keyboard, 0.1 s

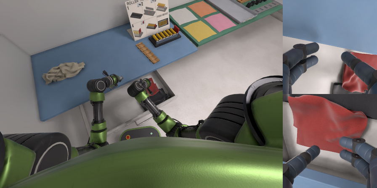R 31 736 383, 6 95 30, -73 24 -64, 30, tips 0 -24 146, 12 23 146, -12 23 147. L -181 679 392, 0 92 38, 78 -24 57, 35, tips 0 27 146, 12 -25 147, -12 -26 147. Base. Head -9 66. Camera 1544, 0 91 41, 100 0 0

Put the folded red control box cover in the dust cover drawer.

R> d6 f2 w7 k1 j1 thumb 0 -1 0 middle 0 1 0 L> a11 r4 s2 k1 q1 z2 middle 0 -1 0
